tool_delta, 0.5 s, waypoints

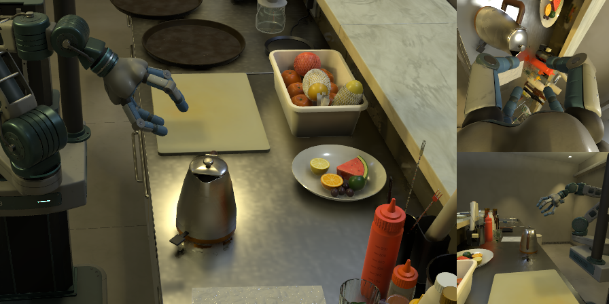R -83 848 1397, 77 64 -4, 55 -70 -46, 74, tips 0 -47 158, 46 0 157, 0 46 157, -46 0 157. Camera 1169, 3 56 83, 100 -5 0

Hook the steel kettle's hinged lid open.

R507498587495499451501t500500499i500500500m500500500r500500500
